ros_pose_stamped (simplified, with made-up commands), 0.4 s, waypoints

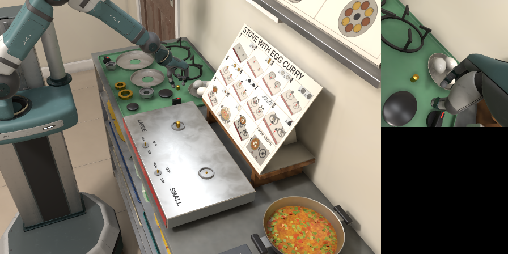R 21 609 69, 0 0 -100, -4 100 0, 15, tips 15 26 125, 16 68 125, 6 43 74. Base. Camera 1222 179 887, -72 29 -63, 37 93 0
pose: {position: {x: 0.0206, y: 0.6088, z: 0.0690}, orientation: {x: -0.022, y: 1.000, z: -0.001, w: 0.002}}
gripper: {position: 0.0147}
thumb: {thumb_x: 0.0153, thumb_y: 0.0259, thumb_z: 0.1247}
index: {index_x: 0.0156, index_y: 0.0677, index_z: 0.1254}
middle: {middle_x: 0.0062, middle_y: 0.0434, middle_z: 0.0744}
base: {forward: 0.0000, left: 0.0000, turn_left: 0.000}

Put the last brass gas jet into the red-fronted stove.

pose: {position: {x: -0.0339, y: 0.6277, z: 0.0563}, orientation: {x: -0.060, y: 0.998, z: 0.002, w: 0.000}}
thumb: {thumb_x: 0.0154, thumb_y: 0.0258, thumb_z: 0.1247}
index: {index_x: 0.0155, index_y: 0.0680, index_z: 0.1254}
middle: {middle_x: 0.0066, middle_y: 0.0438, middle_z: 0.0741}
